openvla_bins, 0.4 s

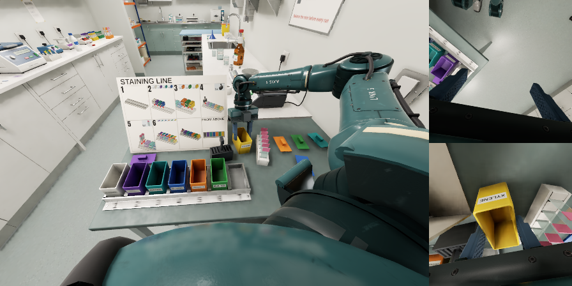R 118 -29 609, 7 89 46, 98 -15 16, 49. L -371 99 164, 0 71 70, -82 40 -40, 110. Base. Head -34 45. Camera 468, 0 -71 -70

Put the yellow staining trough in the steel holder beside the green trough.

131 122 83 128 132 132 102 128 128 128 128 128 128 255 128 128 128 128 128
